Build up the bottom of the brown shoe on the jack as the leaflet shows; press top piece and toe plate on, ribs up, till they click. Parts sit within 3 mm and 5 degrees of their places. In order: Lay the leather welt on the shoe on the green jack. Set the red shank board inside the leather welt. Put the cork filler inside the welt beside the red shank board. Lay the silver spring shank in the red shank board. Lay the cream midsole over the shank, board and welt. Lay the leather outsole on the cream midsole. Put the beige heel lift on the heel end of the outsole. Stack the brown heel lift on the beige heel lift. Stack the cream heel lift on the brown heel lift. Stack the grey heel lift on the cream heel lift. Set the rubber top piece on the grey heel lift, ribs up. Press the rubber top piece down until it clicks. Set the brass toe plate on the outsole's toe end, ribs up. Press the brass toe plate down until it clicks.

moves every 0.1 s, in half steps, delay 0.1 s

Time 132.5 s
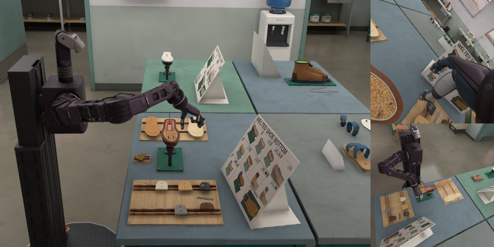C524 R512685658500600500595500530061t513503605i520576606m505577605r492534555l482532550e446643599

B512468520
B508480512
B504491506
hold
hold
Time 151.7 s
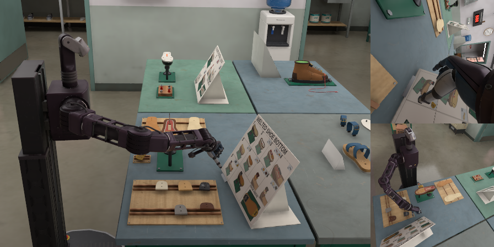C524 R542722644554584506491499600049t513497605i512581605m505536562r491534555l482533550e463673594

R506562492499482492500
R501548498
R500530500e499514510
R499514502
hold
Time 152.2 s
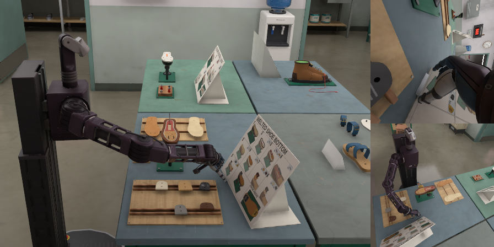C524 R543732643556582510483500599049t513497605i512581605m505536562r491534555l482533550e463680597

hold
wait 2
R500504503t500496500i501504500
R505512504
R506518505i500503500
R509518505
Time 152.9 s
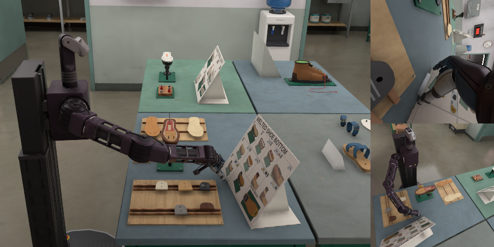C524 R544734643556582510483500599055t513494605i513585605m505536562r491534555l482533550e464682600

R507516504
R506512505
R506506502
R503504503
R502502501
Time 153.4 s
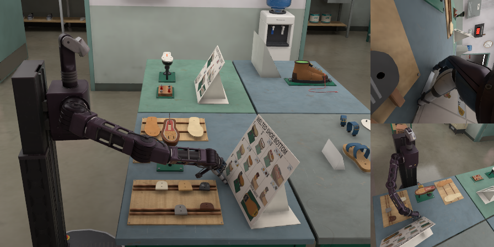C524 R546738644557582510483500599054t513493604i512585605m505536562r491534555l482533550e465684605

hold
hold
hold
Rt500506498i500494497
Rt500510494i500490491
Rt500511495i500492496
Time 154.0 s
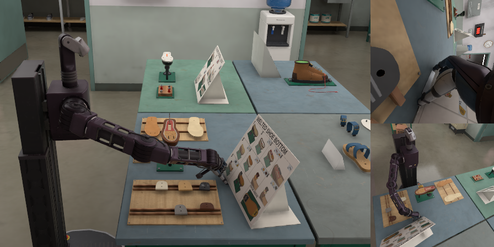C524 R546738644557582510483500599050t512496604i512580605m505536562r491534555l482533550e465684605

Rt501506500i501498501m500500498r500500498l501500499
Rt500504498i500498500m500500497l501500498
Rr500500497
Rm500500497l500500498
Rr500501498
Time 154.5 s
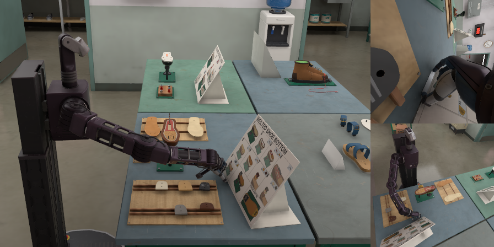C524 R546738644557582510483500599036t513506599i512573600m505536559r492534553l482533548e465684605

Rl500501498
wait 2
Ri500500501
Rt500498502i500503503
Rt500491505i500510505m500500502r500500501l500499501
Rt502486505i500512504m500500504r500500502l500500501
Rt502487503i501509502m500500504l500500501
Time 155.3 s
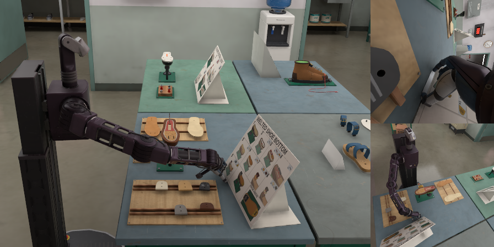C524 R546738644557582510483500599049t512498603i512583604m505536560r492534552l482534547e465684605

Rt501491500r500500502l500500501
Ri500503499r500500502l500500501
Ri500502499l500500501
Rl500500501
Rr500499501l500500501
Rt500511501i500488500l501499502
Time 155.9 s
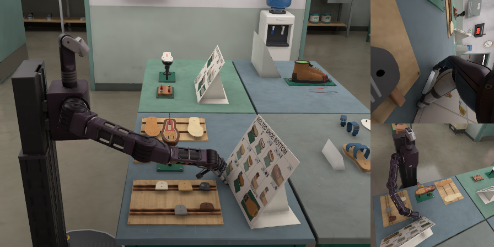C524 R546738644557582510483500599059t513490603i513586605m505536562r492534555l482534548e465684605

hold
Rt500512501i500491500
Ri501498501m500500499r500500499l500500499
Rt500507501i501497501m500500498r500500498l500500498
Rt500506500
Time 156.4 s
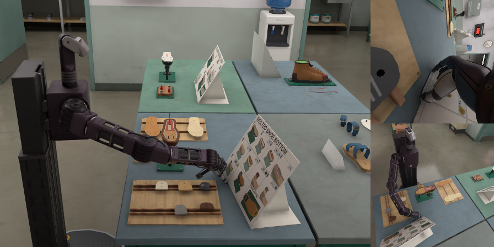C524 R546738644557582510483500599043t512501605i512576606m505536562r492533555l482533549e465684605

Rm500500498r500500498l500501498
Rt501505500m500500498r500501498
hold
Ri500496500
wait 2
R496500505500498500500
R492500506
R488500511500496500500
R484500513500496500500t501505500
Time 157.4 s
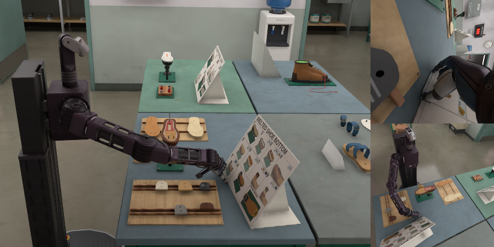C524 R546738644557582510482500598040t511503604i512574606m505536559r492534552l482534547e465684605

R480500517500494500500i501498500
R476500519500494500500
R472500521500492500500t502504500
R469502521500490500500
R470502520500488500500
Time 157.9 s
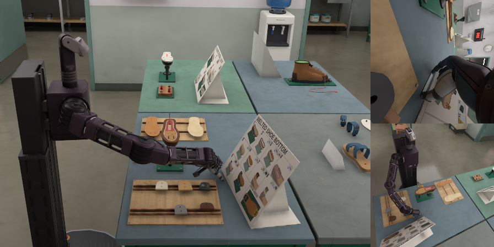C524 R541738648556582513478500598035t511506604i512571605m505536559r492534552l482534547e464683600

R471502515500486500500t501497500i500504500m500500504r500500502l500500501
R473502511499486502500
R478502508499490502500t502497500i500505499
R488500505500494500500r500500502l500500501
Ri501503500l500500501
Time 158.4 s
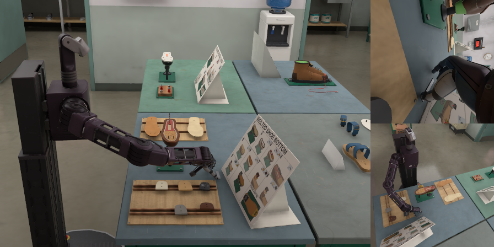C524 R535738651555582518468500595038t512504604i512573605m505536562r492534554l482534548e462684597

Ri502502500
Rt501503501i501497501l501499501
R499494502t501509501i501490501
R499488502t501507500i501494500m500500499r500500499
R504484501500504500500t501508500i501493500m500500497r500500497l500500498
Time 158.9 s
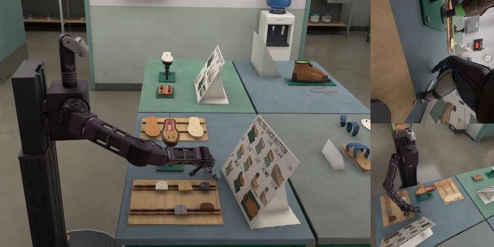C524 R535737651555582519467500595030t513510605i513568606m505536562r492534555l482533550e462683597

R509484502500508500500t500507499i500494499
R512490502499510502500t499498500i499499500m500500499r499500500l500500499
R513494503499512502500t500502500i499496500m500500502r500500502l500500502
R516496503499514502500i500498500
R516498503499514502500t501507499i501493499m500500501r501500500l500500501
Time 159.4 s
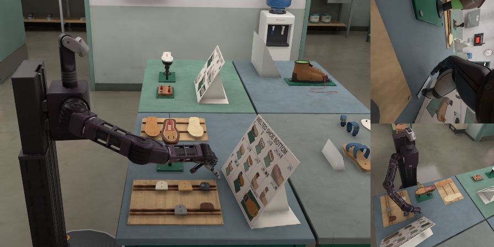C524 R538735651555582514475500597025t513513605i513564605m505536561r492534555l482533549e463682598

R512498502t500502500i500498500m500500501r500500501l500500501
R504498501500504500500t500505499i500494499m500500499r500500499l500500499
Rt500501500i500499500m500500501r499500501l501500500
Rt499500500i500502500
R499498502r500500501l500500501
